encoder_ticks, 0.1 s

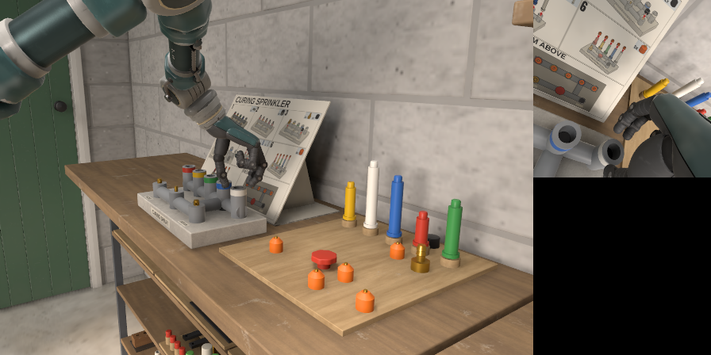R joints 27 127 -52 115 -107 61 -80, 289 -603 112, 1 0 -100, 8 -100 0, 39, tips 15 20 124, 24 73 125, 7 74 126, -10 41 63, -22 40 57. Torso joints 625. Base. Camera -563 -398 322, 93 -29 -23, -30 -95 0
2358,3498,1458,3352,829,2741,1137,39,15,20,124,24,73,125,7,74,126,-10,41,63,-22,40,57,625,0,0,2048

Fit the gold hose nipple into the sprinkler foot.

2358,3498,1458,3352,829,2741,1137,39,15,19,124,24,73,125,7,74,126,-10,41,65,-22,40,58,625,0,0,2048
